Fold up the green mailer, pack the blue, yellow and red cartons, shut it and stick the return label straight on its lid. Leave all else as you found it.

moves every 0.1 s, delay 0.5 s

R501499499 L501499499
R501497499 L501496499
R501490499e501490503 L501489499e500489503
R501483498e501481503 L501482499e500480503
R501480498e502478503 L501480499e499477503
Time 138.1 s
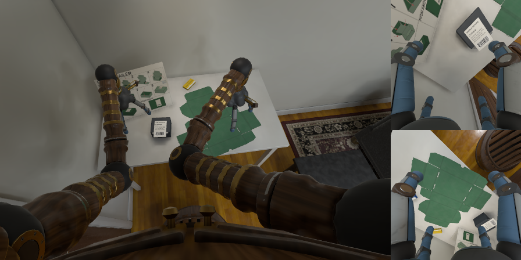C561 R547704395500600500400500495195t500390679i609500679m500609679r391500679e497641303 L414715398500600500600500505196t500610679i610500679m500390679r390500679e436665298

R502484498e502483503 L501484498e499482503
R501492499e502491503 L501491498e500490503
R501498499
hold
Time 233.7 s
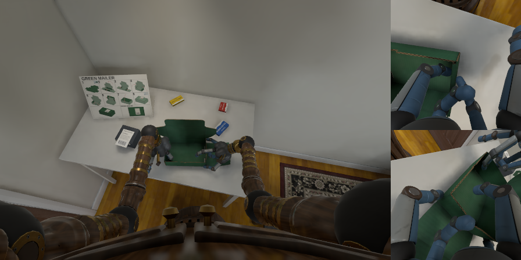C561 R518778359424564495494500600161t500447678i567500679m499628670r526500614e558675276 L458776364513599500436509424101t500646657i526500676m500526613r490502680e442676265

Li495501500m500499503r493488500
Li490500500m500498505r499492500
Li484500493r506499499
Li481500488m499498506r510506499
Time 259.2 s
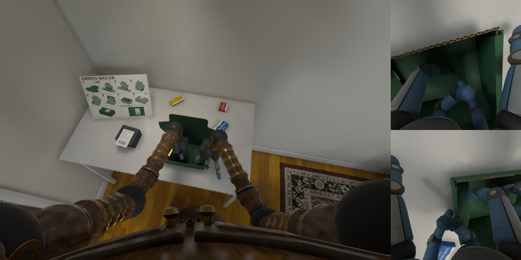C561 R519775360483598503452489587101t500354657i547496680m500474614r479500679e562677263 L477782372500600500406500466101t500646657i531498678m500525613r480501678e447672281

Rr507501499
Rr508502497
Rr509503495
Rr506504495
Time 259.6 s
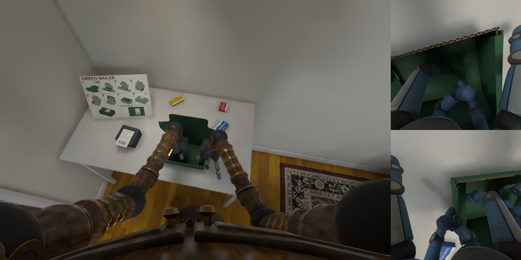C561 R519775360483598503452489587101t500354657i537501678m500474614r486500679e562677263 L477782372500600500406500466101t500646657i531498678m500525613r480501678e447672281

hold
hold
hold
R500504500
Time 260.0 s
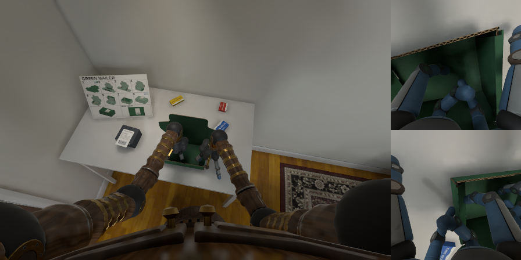C561 R519775360483598503452489587101t500354657i536502677m500474614r488499681e562677263 L477782372500600500406500466101t500646657i531498678m500525613r480501678e447672281

R500507500
R500509500r501500500
R500512500
Rm500501503r499502501
Rm500503509r500506500
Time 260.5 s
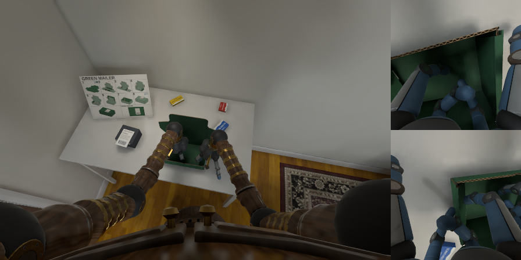C561 R519775360483598503452489587101t500354657i535502676m500474614r487500679e562677263 L477782372500600500406500466101t500646657i531498678m500525613r480500678e447672281

R501510497m500504514r501509500
Rm500506518r502511499
Ri490498501m500507519r503513498
Rm500507519r504514497
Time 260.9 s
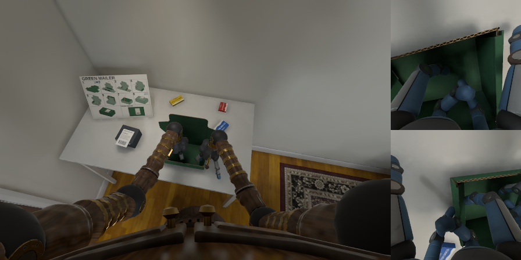C561 R519777361482598504452488587099t500354657i534502676m500473608r487497679e561677264 L477782373500600500406500466101t500646657i531497678m500525613r480500678e447672282

Rm500508518r506513496
Rm500508517r508510494
Rm499508515r510507493
Ri492498498m498507514r512504492
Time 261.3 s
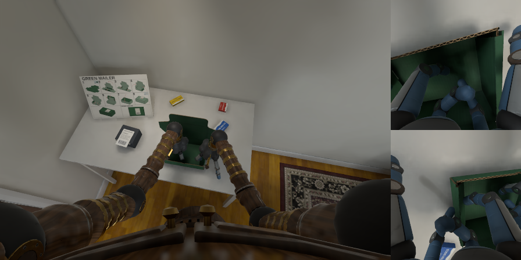C561 R519776361482598504452488587099t500354657i533503676m500473611r486500680e561677264 L477782373500600500406500466101t500646657i531497678m500525613r480500678e447672282

Ri492498499m496506512r514502492
hold
hold
hold
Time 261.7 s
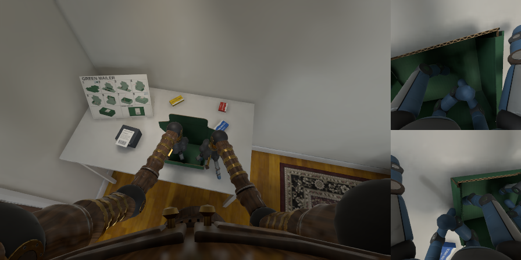C561 R519776361482598504452488587100t500354657i530502679m501474615r486503679e562677264 L477782373500600500406500466101t500646657i531498678m500525613r480500678e447672282

Ri495499499m501500498r500496501
Ri495499499m502499494r498493503
Ri494499499m503499491r496491504
Ri494498499m504499495r497493503
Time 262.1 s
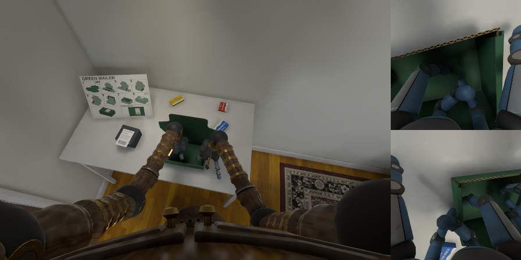C561 R520777361482598505452487587101t500354657i526500679m500474615r488503678e562677264 L477782373500600500406500466101t500646657i531498678m500525613r480501678e447672282

Ri494498500m504500501r500501500
Ri494498499m504502509r502505498
R499507497499499497500
R498511498499499495500
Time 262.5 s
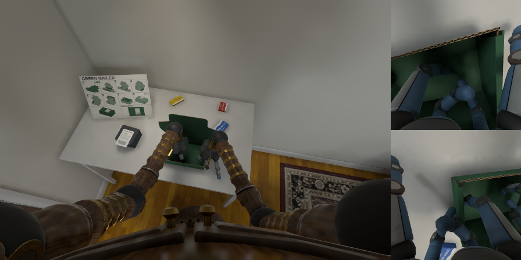C561 R519778361482598504452487587100t500354657i522500679m499473608r487497680e561677264 L477782372500600500406500466101t500646657i531498678m500525613r480501678e446672281

R498513498498499494500i494498498m497503510r500502499
R498516497498499493500i493498498m495506517
R498517496498499490500i492498498m493506519r501503499
R499518496497500488500m494506519r502505499
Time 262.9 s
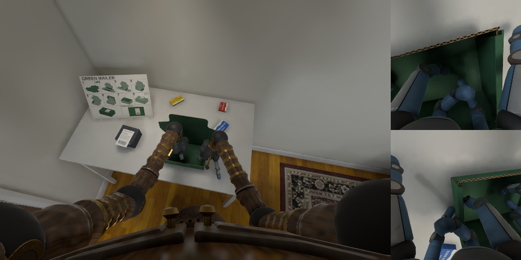C561 R519778361483598504452488587098t500354657i521500680m502472607r487498680e561677264 L477782372500600500406500466101t500646657i531498678m500525613r480501678e446672282

R500519498496500488500i493498499m496506519r504506498 Li512505501r496500501
R501520498495499488500i493497499m500506520r506506497 Li512508500r494500501
R502519498496500492500 Li512510500r493500501
R502518498497500496500 Li516511502r490499504
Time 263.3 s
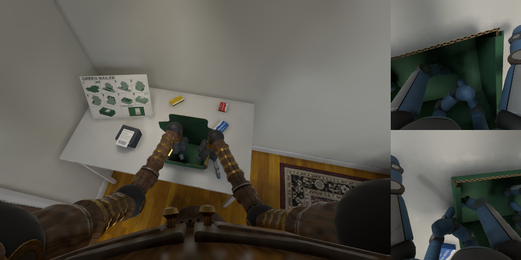C561 R519779362491600503451493587096t500354657i518500680m498470602r486499679e558676267 L477783373500600500406500466101t500646657i531497678m500525613r480500678e447672283

Li519510505r488498506
Rm505506516r501500500 Li514507505r490496506
Ri505499500m505505517r494500500
Ri510500501m505505519r490501501
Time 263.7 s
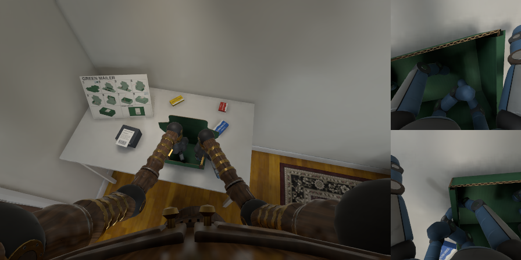C561 R519779362505600501451501587094t500354657i518501682m496468598r487500679e554676271 L477783373500600501406500466101t500646657i534500675m500525613r481501676e447672282

Ri510500501m506504520r490502501
Ri510500500m506504520r492501500
Ri510500500r499500500
R500516493i513500501m506504519r502499500 Li495491503r497499503
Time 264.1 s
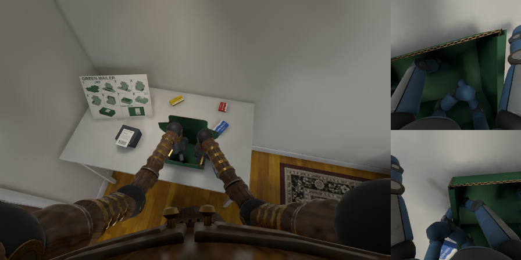C561 R519780362505600501451501587094t500354657i519501682m497467596r486499679e553676271 L477783373500600501406500466101t500646657i538506676m500525613r480501676e447672282

Rm506504518 Li490484502r497498504
Rm506505517 Lr498498504
Rm506505515 Li490484501r498498504
Rm505506514 Li497488502r495498504
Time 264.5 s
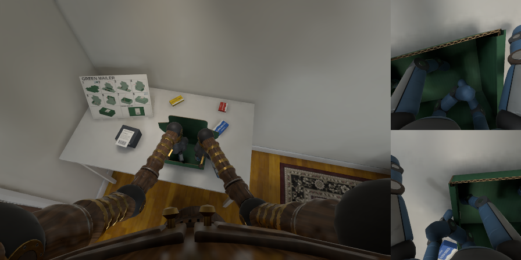C561 R519780363505600501451502587092t500354657i531501682m499465595r477501679e553676271 L477783373500600500406500466101t500646657i540507676m500525613r480501676e447672282

Rm504505514 Li506494504r491498506
Rm502505515
Rm500504518
Rm499504519
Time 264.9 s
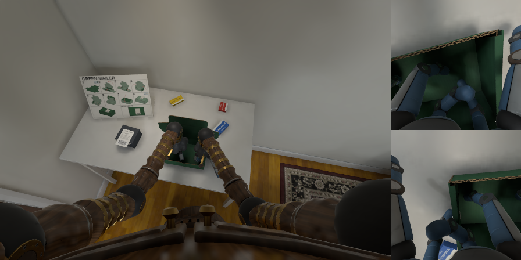C561 R519780362505600500451502587091t500354657i541501684m501465595r479500679e553675272 L477783373500600500406500467101t500646657i529495677m500525613r482500677e447672282

R501507493500499499500m498503520
R502498493500499500500m498503520
R502490495500500501500m499504519
R501485497500500502500m501506515
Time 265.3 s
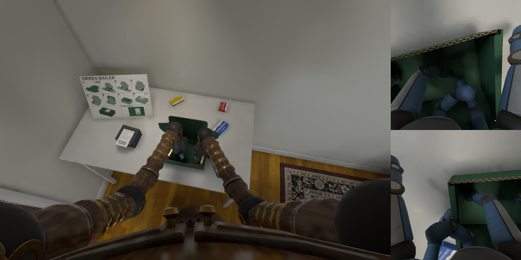C561 R519780362505600499451503587092t500354657i541501684m501466592r479500679e553675272 L477783373500600501406500466101t500646657i527491677m500525613r483500678e447672281

R499487499m502507509
Ri502500498m502506504r499500500
Ri505500498m501503499
Ri506499498
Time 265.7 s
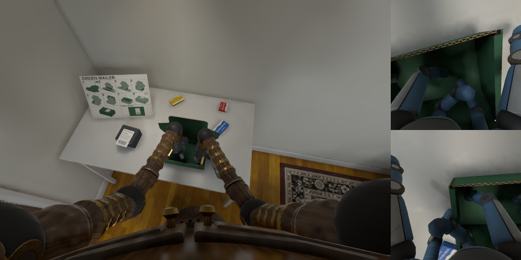C561 R520777360505600499450503587094t500354657i541501684m498468609r479500679e555676269 L477782373500600501406500466101t500646657i528491677m500525613r483500678e447672281

R500500500i503499497m500500498
Rm500500498
Rr499500500
R501501500i500500499
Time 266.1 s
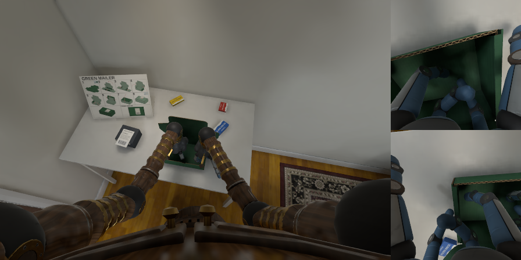C561 R519774360503600499450502587101t500354657i542501682m500474616r479500679e556676268 L477782373500600501406500466101t500646657i527491677m500525613r483500678e447672281

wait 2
R501491499500498501500 L500493495
R501481499500495501500 L500476495
R500477499500494501500 L500462499i507512499r498501498
R499477498501494502500 L499458499i504512498r502502497
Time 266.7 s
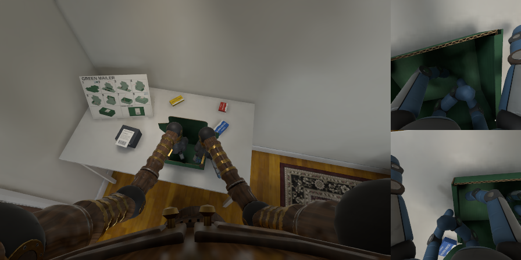C561 R519774360503600499450502587101t500354657i545500679m500475613r478500679e556676268 L477782372500600501406500466101t500646657i527491677m500525613r483500678e447672281

R500478498501494502500 L499459499i502509499r503502497
R500481499500494501500 L499462499
R499489500 L500476499
hold
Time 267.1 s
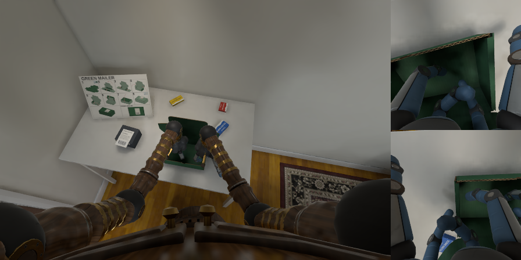C561 R520768359502600499445502584101t500354657i545500679m500475613r478500679e558676265 L477773371500600500406500467101t500646657i535492680m500525613r474498682e446674274

R500500500
hold
hold
hold
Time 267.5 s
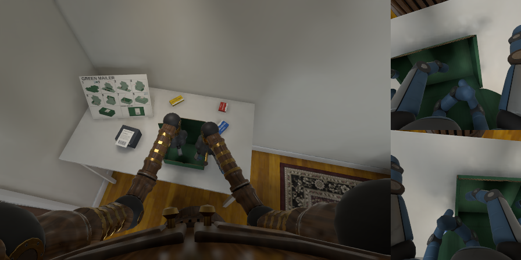C561 R519760359500600500439500579101t500354657i545500679m500475613r478500679e559676264 L476758371500600501406500466101t500646657i538501679m500525613r477500679e446674272

R500500498
R500500497 L501500498
hold
hold
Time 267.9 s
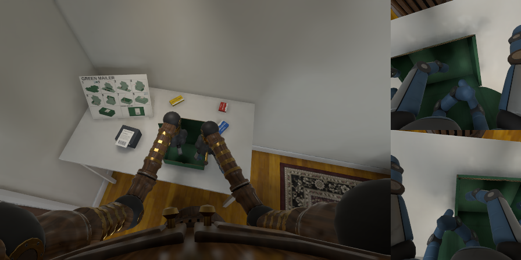C561 R519760359500600500439500579101t500354657i545500679m500475613r478500679e560676263 L476758371500600500406500466101t500646657i537501679m500525613r477500679e446674272

hold
B500501500
R500500499500499500500 L500499498 B501502499
R500499498 L499499496500499500500 B502502498
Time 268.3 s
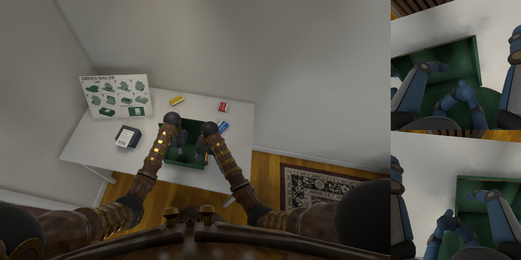C561 R519760359500600500439500579101t500354657i545500679m500475613r478500679e560676263 L477758371500600500406500466101t500646657i537501679m500525613r477500679e446674272

R500499497 L499500496 B503503497
R500500496500499500500 L500500495500499500500 B503505495
R501500496 L501500494500499500500 B504506494
R501500495500499500500 L500500493500499500500 B505507494
R501500494500498500500 L500500492500498500500 B506507493
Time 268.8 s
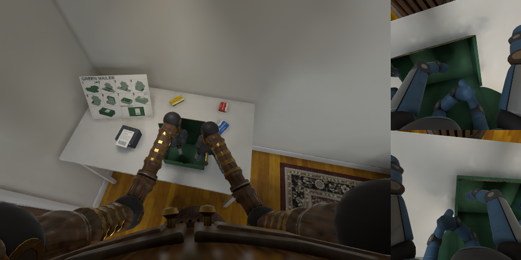C561 R520760359500600500438500579101t500354657i545500679m500475613r478500679e560677263 L477758370500600500406500466101t500646657i537501679m500525613r477500679e446674272

R501500494500498500500 L500500492 B506508491
R502500494500498500500 L501499491500498500500 B507509490
R502500493500498500500 L501499490500498500500 B508511490
R501499493500498500500 L501500489500498500500 B509511490
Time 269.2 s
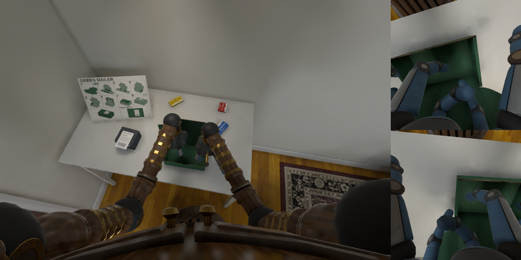C561 R520760357500600500437500578101t500354657i545500679m500475613r478500679e561677262 L477758368500600500407500464101t500646657i537501679m500525613r477500679e445675270

R501499493500498500500 L501500489500498500500 B509512489
R502500492500498500500 L501500489500498500500 B509512488
R503500492500497500500 L502499489500497500500 B509512487
R503499492500497500500 L502500487500497500500 B510513487
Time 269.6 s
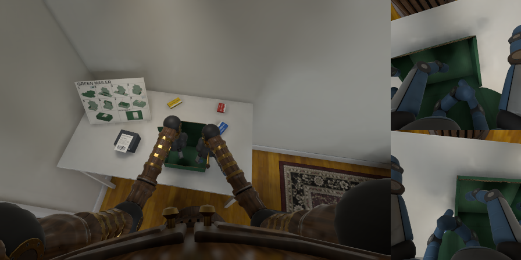C561 R520760355500600500435500576101t500354657i545500679m500475613r478500679e562677260 L477758365500600500408500462101t500646657i537501679m500525613r477500679e445675266

R503499492500498500500 L502500487500498500500 B510513487
R502500492500498500500 L502499488500498500500 B510513487
R502500492500497500500e508500497 L502500488500497500500 B510513487
R503500492500497500500 L502500488500497500500 B510513488
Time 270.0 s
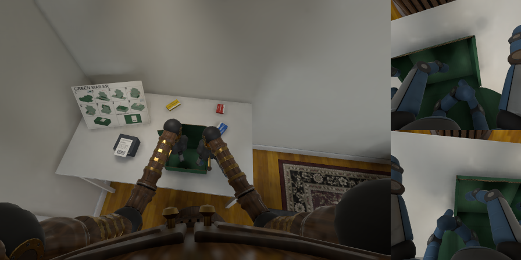C561 R522760352500600500432500573101t500354657i545500679m500475613r478500679e565677258 L478758360500600500409500458101t500646657i537501679m500525613r477500679e446676262

R503500492500497500500 L502499489500497500500 B510513488
R504499492500498500500 L503500488500498500500 B509513488
R503499492500498500500 L503500488500498500500 B509512488
R502500492500498500500 L502499489500498500500 B509511488
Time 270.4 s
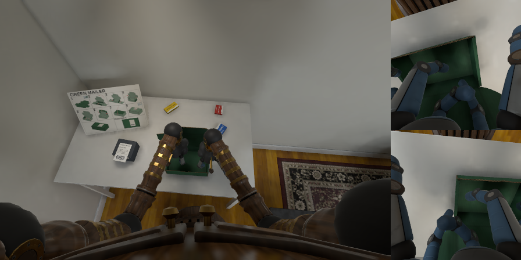C561 R523760349500600500429500571101t500354657i545500679m500475613r478500679e568677256 L479758355500600500411500455101t500646657i537501679m500525613r477500679e445676257

R503500493500498500500 L502499490500498500500 B509511489
R503500494500498500500 L503500491500498500500 B508511490
R502499494500498500500 L502500491500498500500 B507510490
R502499495500498500500 L502500492500498500500 B506509491
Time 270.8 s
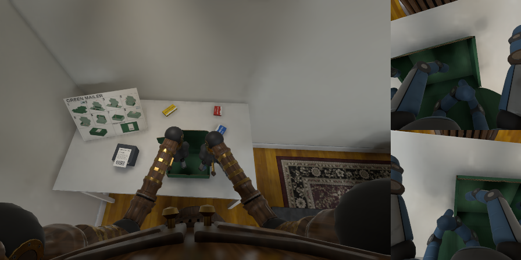C561 R524760346500600500427500568101t500354657i545500679m500475613r478500679e571676253 L480758350500600500413500451101t500646657i537501679m500525613r477500679e445677253

R502499495500498500500 L502499492 B506508492
R502500495 L502499493500499500500 B505507493
R502500496500499500500 L502500494500499500500 B504506494
R502500497 L501500495500499500500 B504505496
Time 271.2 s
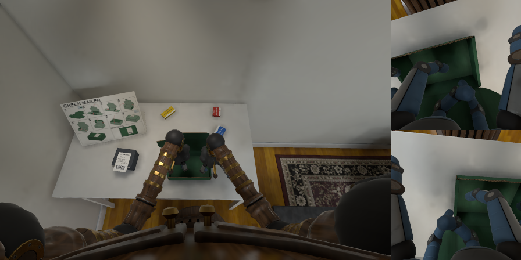C561 R525760343500600500425500566101t500354657i545500679m500475613r478500679e573676251 L481758346500600500414500449101t500646657i537501679m500525613r477500679e445677249

R501499497500499500500 L501499496500499500500 B503503497
B502502497
hold
hold
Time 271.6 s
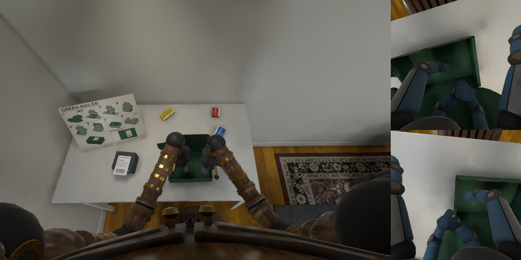C561 R526760342500600500423500564101t500354657i545500679m500475613r478500679e574676250 L482758344500600500415500447101t500646657i537501679m500525613r477500679e445677247

L500500498
hold
R500500499
hold
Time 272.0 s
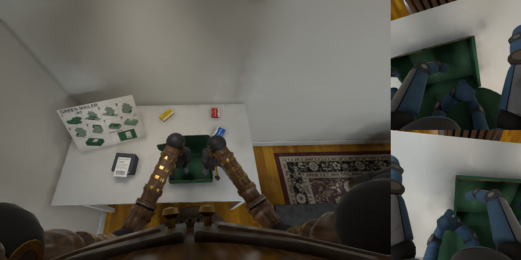C561 R526760341500600500423500563101t500354657i545500679m500475613r478500679e575676250 L482758343500600500416500446101t500646657i537501679m500525613r477500679e445677246

hold
R500499499
hold
L500499499
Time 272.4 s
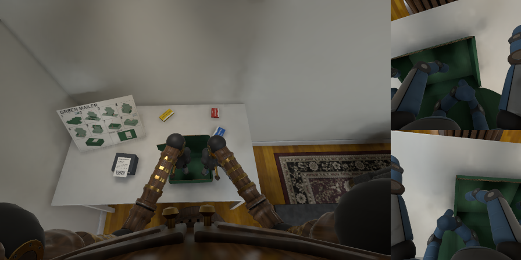C561 R526760341500600500423500563101t500354657i545500679m500475613r478500679e575676250 L482758343500600500416500446101t500646657i537501679m500525613r477500679e445677247

hold
R511496503t500497497 L500488497502499499500t500503497
R534488510501501500500 L500464494505498497500
R551482515 L501445491507497496500t500502498
R557480516501502500500 L501439489508496496500
R557481518501503500500 L501439489507496496500
R555482522502504499500 L501440490507496496500
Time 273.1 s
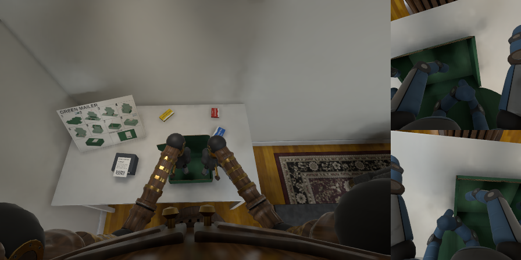C561 R528759342500600500423500563102t500353657i545500679m500475613r478500679e575676250 L482756343500600501416501446102t500647657i537501679m500525613r477500679e445677245

R545486531501509499500 L500442496507496497500
R528495543500517499500 L497444506507496497500
R512502553500523499500 L494452518505496498500
R500506556500525499500 L490466534502496499500
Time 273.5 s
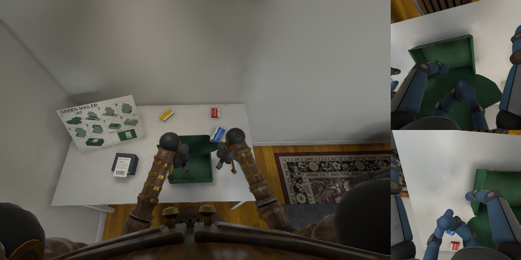C561 R552751350499600501425499566104t500351654i545500679m500475613r478500679e577676248 L482731340506599512419512442104t500649655i537501679m500525613r477500679e444676234

R495508555500526499500 L488477545501497500500
R493509554500526499500e461487559 L488482548500497501500
R494508553500526499500 L489483547500497501500
R490508551500527499500 L487485550500497501500
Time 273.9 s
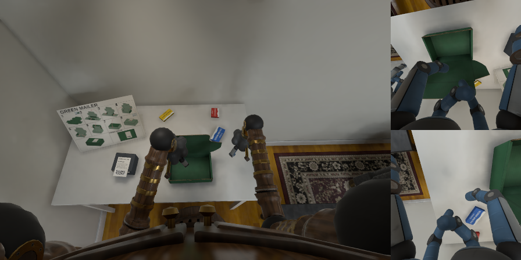C561 R566749368499600502441498581104t500351654i545500679m500475613r478500679e565677263 L482707343509597523424522439104t500649655i537501679m500525613r477500679e444676235

R486509549501529499500 L485488553499497501500
R475512535501530499500 L483494556497497501500
R462514516501530499500 L481501557496498501500
R451516499501529499500 L480505556495499501500
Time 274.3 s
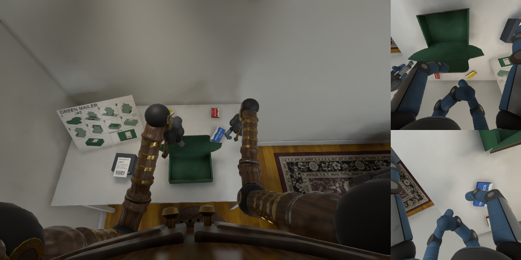C561 R565753390499600500476500597104t500351654i545500679m500475613r478500679e549671287 L477698363507597524427521435104t500649655i537501679m500525613r477500679e445676256

R445516488501529499500e477497494 L480506555495500501500
R460512487501521499500 L480506555496500501500
R482504494 L480507556496499501500
R498500498500501501500 L482507554495499502500
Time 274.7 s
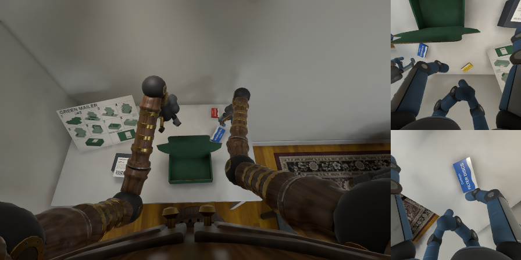C561 R555759405499600499521501598104t500351654i545500679m500475613r478500679e540663304 L470697387505598519429517431104t500649655i537501679m500525613r477500679e444672281

L484507552496500502500
L485506546497500501500
L487505538497500501500
L488504532498499501500
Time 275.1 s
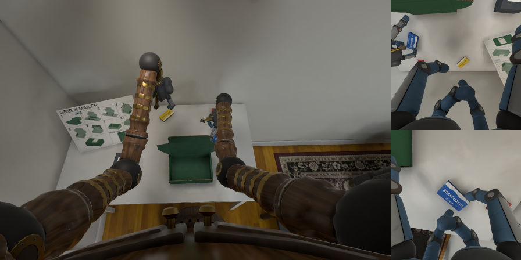C561 R539764402501600500549499587104t500351654i545500679m500475613r478500679e535662302 L463699409503599511429510430104t500649655i537501679m500525613r477500679e443664300

L490503529499499501500
L494502517500500501500
L499500505
L501501498
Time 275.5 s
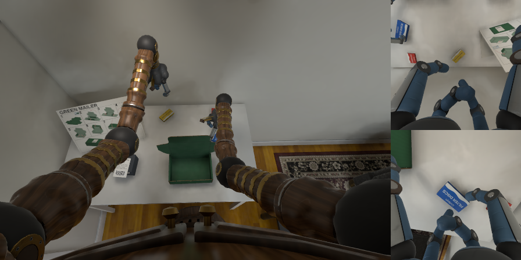C561 R539764402500600500549500587104t500351654i545500679m500475613r478500679e534663301 L455703430501600503430503429104t500649655i537501679m500525613r477500679e441648322

hold
L501500497500500500500
hold
hold
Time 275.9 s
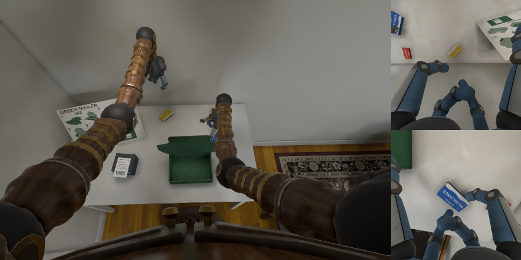C561 R539764401500600500549500587104t500351654i545500679m500475613r478500679e535663300 L451704441500600500430500429104t500649655i537501679m500525613r477500679e442633336

R501499499
hold
hold
hold
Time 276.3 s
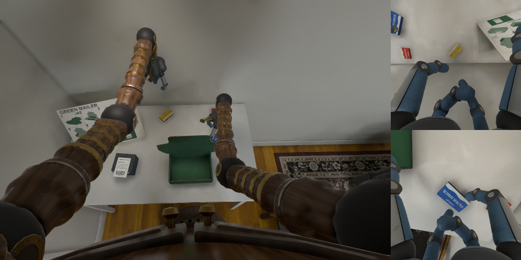C561 R539764402500600500549500587104t500351654i545500679m500475613r478500679e534663301 L451704441500600500430500429104t500649655i537501679m500525613r477500679e442634336

Rt500497497i505500500r496500500
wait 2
Rr496500500
Rr496500500
hold
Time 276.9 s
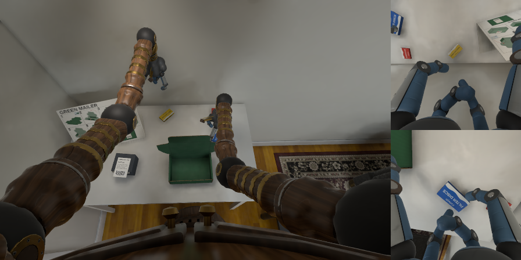C561 R539764402500600500549500587104t500351654i545500679m500475613r478500679e535663301 L451704441500600500430500429104t500649655i537501679m500525613r477500679e442634336

Rr496500500
Rr496500500
hold
Rr496500500
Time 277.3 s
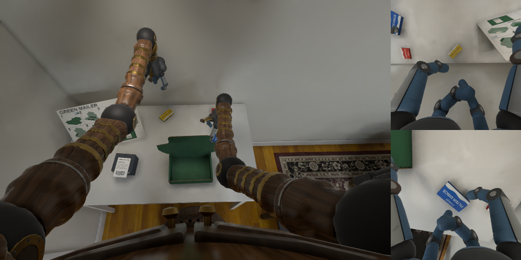C561 R539764402500600500549500587107t500348651i549500679m500475613r473500679e535663301 L451704441500600500430500429104t500649655i537501679m500525613r477500679e442634336

Rr496500500
hold
R501501499r496500499
R505515498r496500499
